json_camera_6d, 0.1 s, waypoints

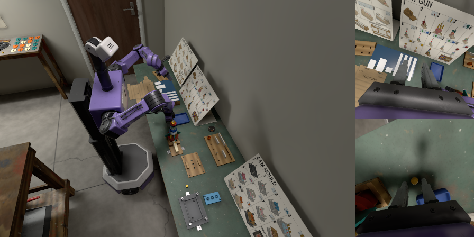R -74 38 1423, -4 63 78, -15 -77 62, 36. L -62 -308 1361, 47 33 82, 45 71 -55, 37. Base. Camera 1171, 4 -63 -78
{"right": {"position": [-0.074, 0.038, 1.423], "rotation": [-0.987, 0.095, -0.127, -0.153, -0.773, 0.615], "gripper": 0.036}, "left": {"position": [-0.062, -0.308, 1.361], "rotation": [0.758, -0.625, -0.187, 0.448, 0.708, -0.546], "gripper": 0.037}, "base": [0.000, 0.000, 0.000]}

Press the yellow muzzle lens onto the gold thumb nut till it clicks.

{"right": {"position": [-0.075, 0.052, 1.440], "rotation": [-0.988, 0.094, -0.126, -0.152, -0.776, 0.612], "gripper": 0.036}, "left": {"position": [-0.062, -0.307, 1.360], "rotation": [0.761, -0.624, -0.177, 0.453, 0.706, -0.544], "gripper": 0.037}, "base": [0.000, 0.000, 0.000]}
